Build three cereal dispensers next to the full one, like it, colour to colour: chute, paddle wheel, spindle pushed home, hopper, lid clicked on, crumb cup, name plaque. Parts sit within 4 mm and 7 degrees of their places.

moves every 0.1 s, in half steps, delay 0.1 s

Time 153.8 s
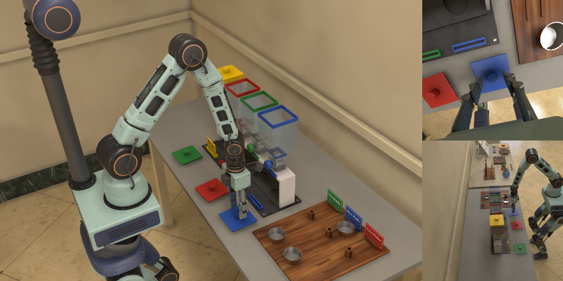C535 R508786558499600500547501412054e481634554

R500524500
R499514502
R500504500
hold
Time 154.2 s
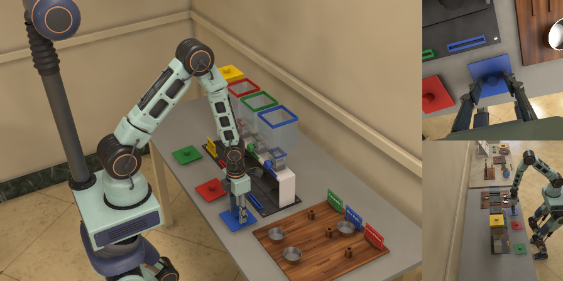C535 R508790558500600500547501412054e484636554

R500502500500500500460
R500502500500500500460
R500502500500500500460
R501502498499500502460
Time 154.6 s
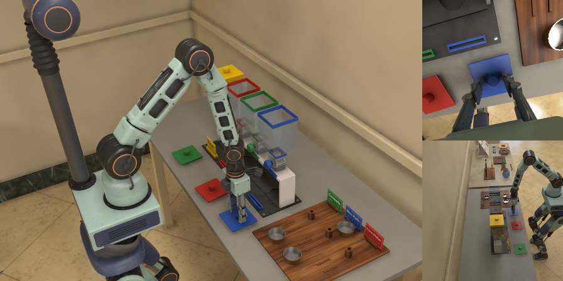C535 R508790558500600500547500412036e484636554

R500502500499500502471
R500502500500500500500
R500502500
hold
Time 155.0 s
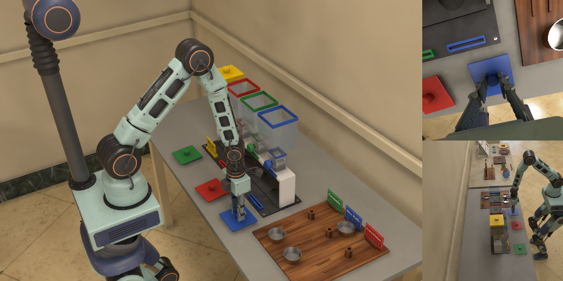C535 R508790558500600500547500412027e484636554

hold
R502478501
R504452502502500501500
R508426506504500502500
